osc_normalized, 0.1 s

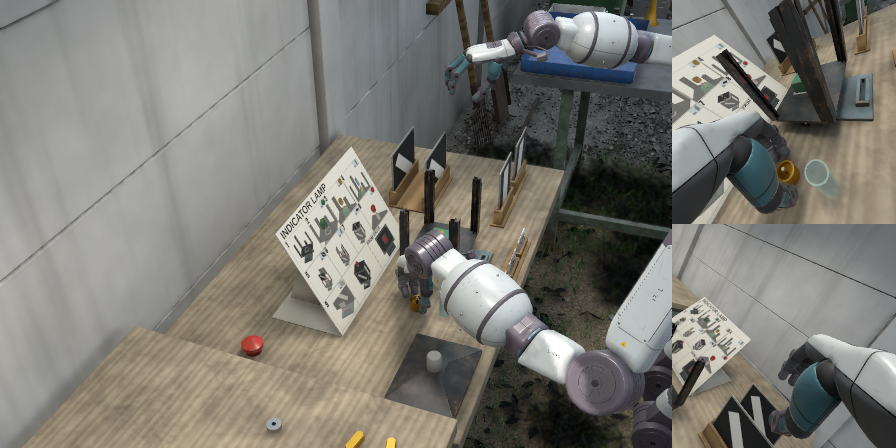R 693 -355 1097, 38 18 -90, 82 38 43, 53, tips 22 22 153, 33 94 155, 9 95 154. L 649 169 791, -1 0 -100, -70 71 1, 49, tips 22 -24 153, 33 -94 155, 9 -94 154. Base. Camera 170 1526 2029, 37 -73 -57, -91 -41 -6

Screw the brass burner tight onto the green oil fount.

[0.000, 0.000, 0.000, 0.000, 0.000, 0.000, 0.11, 0.000, 0.000, 0.000, 0.000, 0.000, 0.000, 0.000, 0.000, 0.000, 0.001, 0.000, -0.005, 0.000, 0.000, 0.000, 0.14, 0.000, 0.000, 0.000, 0.000, 0.000, 0.000, 0.000, 0.000, 0.000, 0.000, 0.000, 0.000]
